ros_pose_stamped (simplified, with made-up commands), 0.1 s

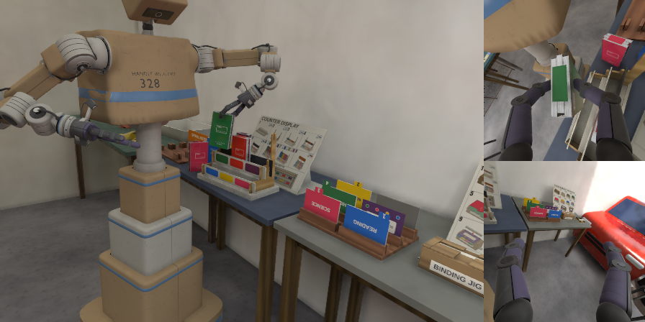R 306 -306 287, 81 55 -20, 58 -74 35, 126, tips 0 -74 146, 0 74 147. L 183 241 286, -62 -45 -65, -28 89 -35, 26, tips 0 21 145, 0 -21 145. Base. Camera 1088 -849 506, -57 77 -28, 80 60 5
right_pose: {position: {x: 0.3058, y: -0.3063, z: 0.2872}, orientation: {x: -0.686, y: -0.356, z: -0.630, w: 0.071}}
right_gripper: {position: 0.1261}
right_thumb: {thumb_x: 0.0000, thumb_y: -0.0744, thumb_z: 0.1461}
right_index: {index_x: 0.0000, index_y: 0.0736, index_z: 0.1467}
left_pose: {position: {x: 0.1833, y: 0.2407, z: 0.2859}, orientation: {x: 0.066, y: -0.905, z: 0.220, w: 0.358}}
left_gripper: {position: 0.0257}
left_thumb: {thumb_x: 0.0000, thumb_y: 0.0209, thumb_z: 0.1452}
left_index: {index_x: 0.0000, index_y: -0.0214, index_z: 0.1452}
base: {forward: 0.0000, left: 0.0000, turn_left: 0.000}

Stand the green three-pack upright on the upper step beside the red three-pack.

right_pose: {position: {x: 0.3055, y: -0.3063, z: 0.2873}, orientation: {x: -0.686, y: -0.356, z: -0.630, w: 0.071}}
left_pose: {position: {x: 0.1487, y: 0.2623, z: 0.2768}, orientation: {x: -0.014, y: -0.909, z: 0.188, w: 0.372}}
left_gripper: {position: 0.0111}
left_thumb: {thumb_x: 0.0000, thumb_y: -0.0117, thumb_z: 0.1274}
left_index: {index_x: 0.0000, index_y: 0.0241, index_z: 0.1176}
base: {forward: -0.0001, left: 0.0001, turn_left: 0.000}
